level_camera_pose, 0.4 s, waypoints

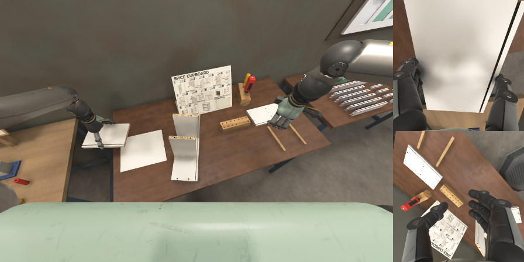R 348 488 380, 8 97 25, -42 26 -87, 40, tips 0 -30 145, 23 28 147, 0 28 147, -23 27 147. L -514 702 424, 0 100 3, 3 3 -100, 126, tips 0 82 141, 23 -80 143, 0 -80 143, -23 -80 143. Base. Head 0 57. Camera 856, 0 84 54, 100 0 0
R587622345508597525458526413040t500500500i500500500m500500500r500500500 L371675356500600503503503400126t500500500i500500500m500500500r500500500 B500500500 E500500

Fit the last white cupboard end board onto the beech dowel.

Rt500501500i500501500m500501500 L371675356499600501503501400126t500449509i500531509m500524507r500531509 B463512501
